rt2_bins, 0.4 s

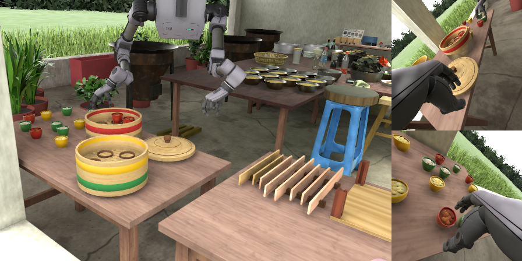R 137 -451 82, 0 0 -100, 18 -98 0, 81, tips 15 -1 124, 25 94 126, 5 95 126, -11 40 66, -27 38 59. L 556 128 187, -2 -1 -100, -1 100 -1, 32, tips 15 -23 124, 23 -71 125, 5 -70 125, -11 -40 66, -27 -38 59. Base. Camera 2187 -186 711, -93 14 -35, 13 99 5

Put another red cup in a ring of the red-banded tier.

0 128 128 128 128 128 128 40 128 128 128 128 128 128 128 128 128 128 128 128 128 128 128 128 128 128 128 128 128 169 128 128 128 128 128 128 128 128 128 128 128 128 128 128 128 108 96 146
